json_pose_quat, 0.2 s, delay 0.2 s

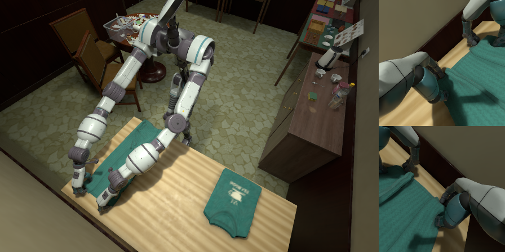R 1012 -82 823, 0 -1 -100, 97 26 0, 46, tips 21 26 153, 30 92 154, 6 92 154. L 1007 117 822, 0 0 -100, -97 25 0, 46, tips 21 -25 152, 30 -90 154, 6 -93 154. Base. Camera 980 610 2012, -50 -25 -83, -50 86 5
{"right": {"position": [1.012, -0.082, 0.823], "rotation": [0.004, 0.608, 0.794, -0.003], "gripper": 0.046, "thumb": [0.021, 0.026, 0.153], "index": [0.030, 0.092, 0.154], "middle": [0.006, 0.092, 0.154]}, "left": {"position": [1.007, 0.117, 0.822], "rotation": [0.000, -0.614, 0.789, 0.003], "gripper": 0.046, "thumb": [0.021, -0.025, 0.152], "index": [0.030, -0.090, 0.154], "middle": [0.006, -0.093, 0.154]}, "base": [0.000, 0.000, 0.000]}

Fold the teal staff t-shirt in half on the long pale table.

{"right": {"position": [1.009, -0.084, 0.821], "rotation": [0.005, 0.609, 0.793, -0.001], "gripper": 0.000, "thumb": [0.024, 0.059, 0.145], "index": [0.030, 0.070, 0.149], "middle": [0.006, 0.078, 0.152]}, "left": {"position": [1.003, 0.119, 0.820], "rotation": [0.001, -0.614, 0.789, 0.001], "gripper": 0.000, "thumb": [0.025, -0.062, 0.142], "index": [0.030, -0.066, 0.148], "middle": [0.006, -0.078, 0.151]}}
